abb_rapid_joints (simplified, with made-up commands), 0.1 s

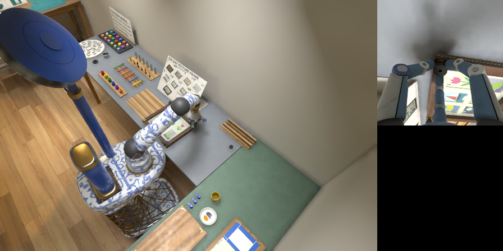R joints 13 50 35 98 -38 45 -124, 536 109 877, -1 1 -100, -97 26 1, 25, tips 0 -21 145, 18 10 146, -18 9 146. Torso joints 584. Base. Camera -55 -665 2186, 34 48 -81, 82 -57 0
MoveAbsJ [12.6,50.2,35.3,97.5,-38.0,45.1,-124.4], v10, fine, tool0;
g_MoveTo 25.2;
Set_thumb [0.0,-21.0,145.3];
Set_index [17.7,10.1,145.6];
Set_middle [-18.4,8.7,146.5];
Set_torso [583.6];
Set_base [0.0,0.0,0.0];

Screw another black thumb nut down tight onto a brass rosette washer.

MoveAbsJ [12.5,50.1,35.1,97.5,-37.8,45.0,-123.7], v10, fine, tool0;
g_MoveTo 8.6;
Set_thumb [0.0,-16.5,144.1];
Set_index [10.0,5.6,142.3];
Set_middle [-8.6,5.4,142.2];
Set_base [0.0,-0.1,0.0];
